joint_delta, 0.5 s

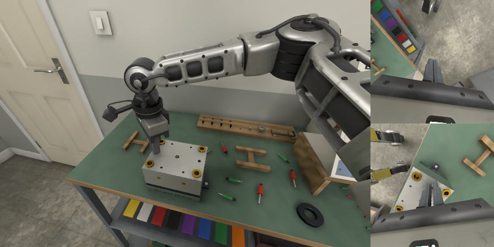R joints 108 22 -107 95 -74 79 -32, 439 -59 130, 0 0 -100, 98 18 0, 7. L joints 132 66 -112 124 113 -95 67, 334 260 224, 0 0 -100, -19 98 0, 0. Torso joints 396. Base. Head -21 36. Camera 122 -31 444, 75 -28 -59, -35 -94 0

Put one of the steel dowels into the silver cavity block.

R500498490501500489500493 L500500500500500500500505 B500500500
